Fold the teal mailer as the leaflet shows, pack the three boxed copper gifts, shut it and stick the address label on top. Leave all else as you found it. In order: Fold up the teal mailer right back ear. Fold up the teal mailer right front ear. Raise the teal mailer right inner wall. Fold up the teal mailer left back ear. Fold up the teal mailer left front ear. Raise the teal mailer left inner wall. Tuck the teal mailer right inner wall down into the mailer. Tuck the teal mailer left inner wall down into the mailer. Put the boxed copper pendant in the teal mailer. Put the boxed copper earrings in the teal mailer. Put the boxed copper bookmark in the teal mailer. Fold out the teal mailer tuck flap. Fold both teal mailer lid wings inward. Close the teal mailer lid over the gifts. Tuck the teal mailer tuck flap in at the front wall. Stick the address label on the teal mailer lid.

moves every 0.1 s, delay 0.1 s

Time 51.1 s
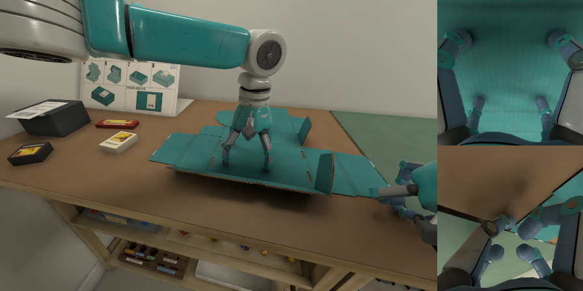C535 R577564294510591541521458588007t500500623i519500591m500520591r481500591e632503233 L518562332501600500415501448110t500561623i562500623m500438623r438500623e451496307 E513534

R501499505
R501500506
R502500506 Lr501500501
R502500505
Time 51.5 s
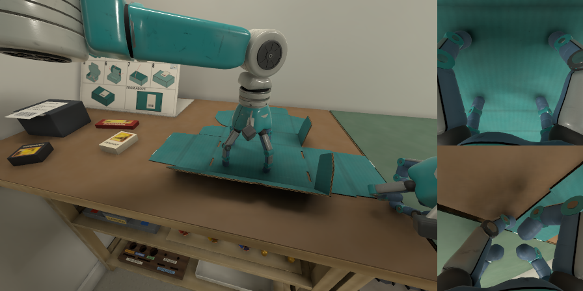C535 R578564296510591541521458588007t500500623i519500591m500520591r481500591e631503234 L518562332501600501415501448109t500561623i562500623m500438624r438500624e451496307 E513534

R501500505 Lr501500500
R501500506 Lm500499499
R502499506
R501500501
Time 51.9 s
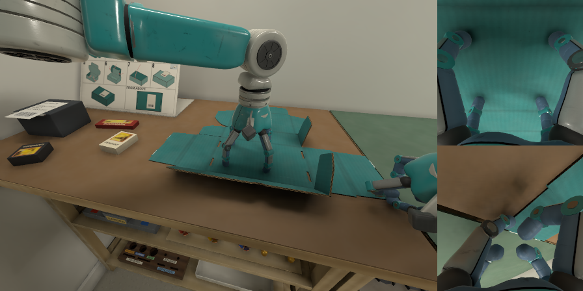C535 R578564298510591541521458588007t500499623i519500591m500520591r481500591e631503235 L518562332501600501415501448109t500561623i562500623m500438623r438500623e451497307 E513534

hold
Rt500502500
hold
hold
Lm500500501
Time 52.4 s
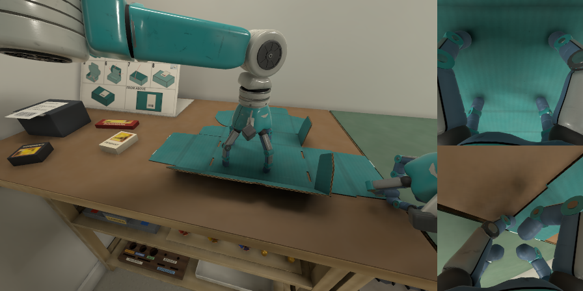C535 R578564297510591541521458588006t500501623i519500591m500520591r481500591e631503235 L518562332501600500415501448110t500561623i562500623m500438623r438500623e451496307 E513534

hold
R501501502502500499500 Lr502500501
R501502503505500499500
R502503503510500498500t500499500 Lm500501500
R502503503515500496500 Lt500501500
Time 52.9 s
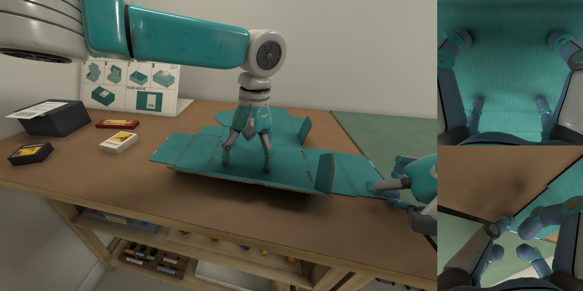C535 R578564298512587548521450584006t500501623i519500591m500520591r481500591e631505233 L518562332501600501415501448110t500561623i562500623m500438623r438500623e451497307 E513534

R501503502517500495500t500499500 Li501500501
R501503502518500496500
R501502502517500496500
R501501502515500496500
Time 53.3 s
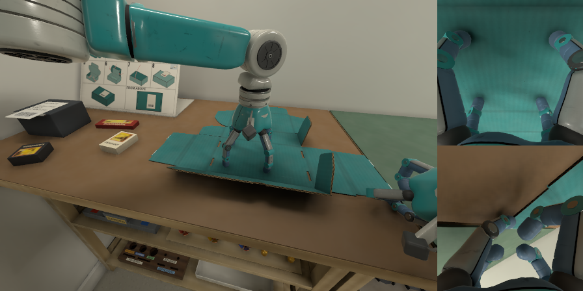C535 R578564297517571568516429569006t500500623i519500591m500520591r481500591e631511226 L518562332501600500415501447111t500562623i562500623m500438623r438500623e451497307 E513534

R501499502513500497500e498509491
R501497503512500498500
R501494504511500498500 Lr502500502
R500490504511500497500
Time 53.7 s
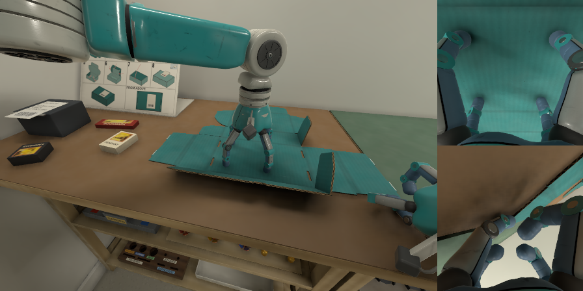C535 R578563297519559579514419557008t500498624i519500591m500520591r481500591e630515222 L518562332501600500415501447111t500562623i562500623m500438623r438500623e451496307 E513534

R499486505509500497500 Lm500502500r503500502
R498484505508500498500 Lt500499500i501500501m500501500
R496481507t500503498 Lm500499500
R494478507e499496509 Lm500499500
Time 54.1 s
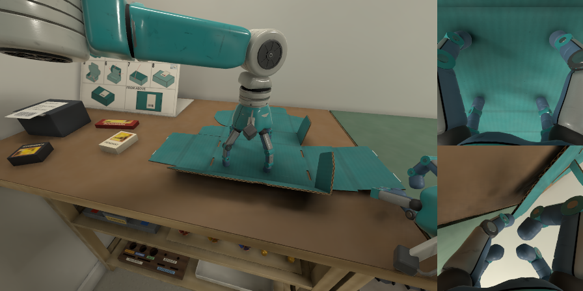C535 R577557298521548585511413547009t500498624i519500591m500520591r481500591e629516221 L518562332501600500415501447109t500562623i562500623m500439623r438500623e451496307 E513534

R492477508t500504498e499495513
R491478509501500500500e497497514 Lr504500501
R489479509e495499515
R488480509499500500500t500504498
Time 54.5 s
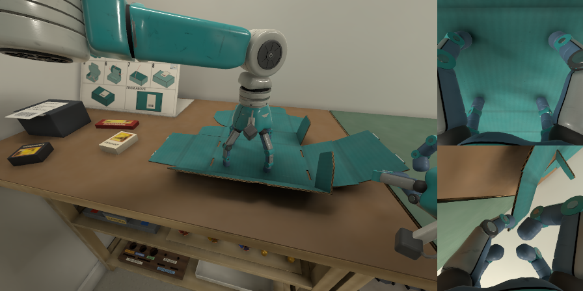C535 R574548299521548585511412547007t500499623i519500591m500520591r481500591e628515226 L518562332501600500416501446110t500561623i562500623m500438623r437500623e451496307 E513534

R486481509498500501500
R486482509497500501500
R487485509496500501500 Li501500500r505500501
R488487509496500501500
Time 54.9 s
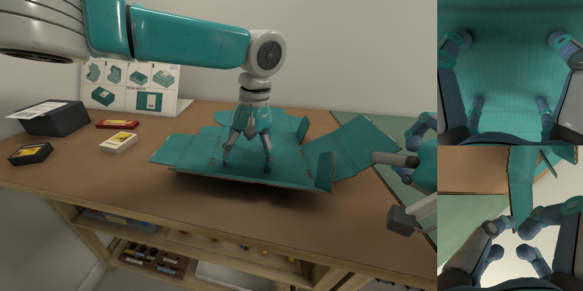C535 R568542301520552583512415551006t500500623i519500591m500520591r481500591e625515234 L518563332501600500416501446110t500561623i562500623m500438623r437500623e451497307 E513534

R491491506497500501500
R495495503498500501500t500502499 L497515497r506500501
R498500497496500501500
R500505490493500502500 Lt500501501i500500501r506500502
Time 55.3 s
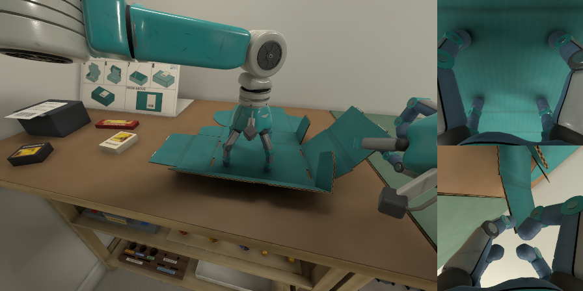C535 R565539301520558579513418556005t500502622i519500591m500520591r481500591e623515237 L518563332501600500416501446110t500561623i562500623m500438623r437500622e451497307 E513534

R509512488489500503500t500499501
R519518490486501503500t500498501e517489486 Lr507500502
R516514494490501502500
R507505499496500501500 Li499500501m500501501
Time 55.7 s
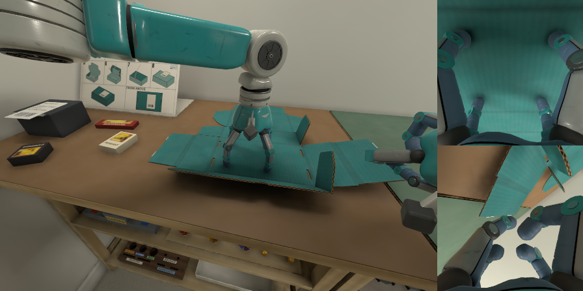C535 R569545297518570570517428568006t500501623i519500591m500520591r481500591e627512232 L518562332501600500416501446110t500561623i562500623m500438623r437500623e451496307 E513534

hold
Lr508500502
R500500501 Lt500501500
R504514502497499501500 L497515497
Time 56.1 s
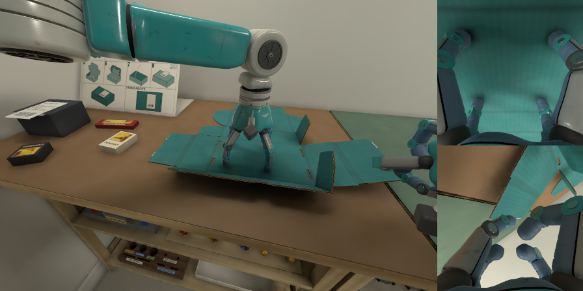C535 R570546297517571568517429569006t500500623i519500591m500520591r481500591e628512232 L518562332501600500416501446110t500561623i562500623m500438623r437500623e451496307 E513534

R509530503492499502500
R512535505491499502500
R511532509492499502500
R509519516494499502500e500495506 Li498500501r509500502
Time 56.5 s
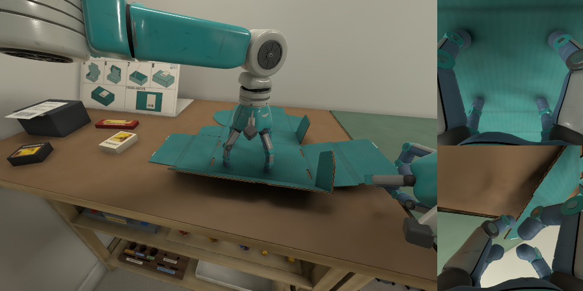C535 R575561299514580559518439578006t500500623i519500591m500520591r481500591e629513229 L518562332501600500416501446110t500561623i562500623m500438623r437500623e451496307 E513534

R506505523496499501500
R500486520499500500500 Lr509500501
R492468511502500500500 Lt500501499
R485461507
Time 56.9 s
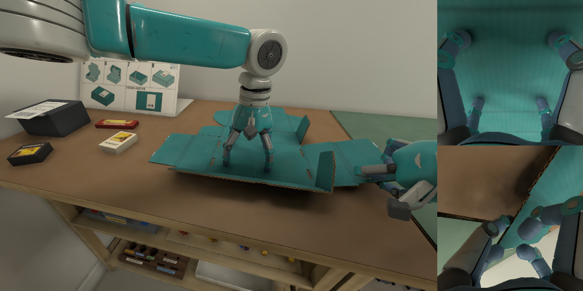C535 R574553306513580559517440578008t500499624i519500591m500520591r481500590e628509235 L518562332501600500416501446110t500562623i563500623m500438623r438500623e451496307 E513534

R480462508502500499500r500500501
R474466509t500502499 Lt500501500i497500501m500501500r509500502
R469471509t500503499e479497532
R464478509t500503499e474498534
